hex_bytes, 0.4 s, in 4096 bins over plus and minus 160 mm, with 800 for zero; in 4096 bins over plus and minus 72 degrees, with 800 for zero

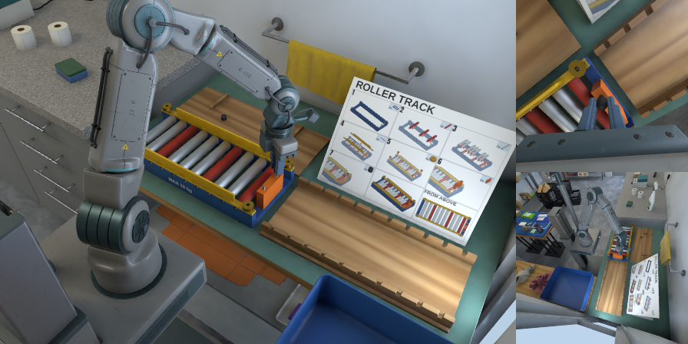R 60 799 828, 1 100 0, 43 0 -90, 17. Base. Camera 912, 1 70 71, 100 -1 0

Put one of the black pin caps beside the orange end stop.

8057F784880C7FA801FF3800800800
